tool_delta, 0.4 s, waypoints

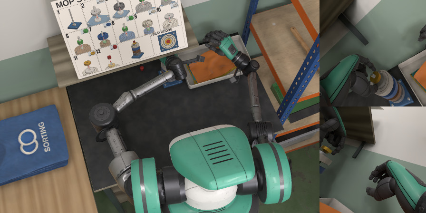R 146 1575 1011, -78 34 53, -24 -94 24, 20, tips 15 29 124, 21 64 125, 4 65 125, -12 64 122, -28 67 109. L -20 1537 910, -8 97 23, 33 25 -91, 21, tips 8 -22 124, 22 -72 125, 7 -44 70, -10 -41 63, -22 -40 57. Base. Camera 1709, -4 91 41, 100 4 0

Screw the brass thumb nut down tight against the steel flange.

R500500500t500500500i500500500m500500500r500500500l500500500 L500500500500500500481t507488497i494513498m500500500r500500500l500500500 B500500500
